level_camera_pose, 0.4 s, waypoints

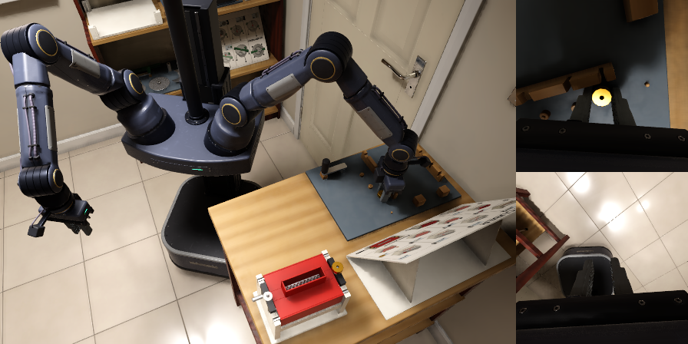R -504 857 485, 0 100 0, -99 0 16, 24. L 365 942 647, 0 100 0, 1 0 -100, 26. Base. Camera 969, -2 79 62, 100 3 0
R374714371500600500401500516024 L591736412500600500501500400026 B500500500

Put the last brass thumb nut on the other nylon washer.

L591734412500600500501500400000
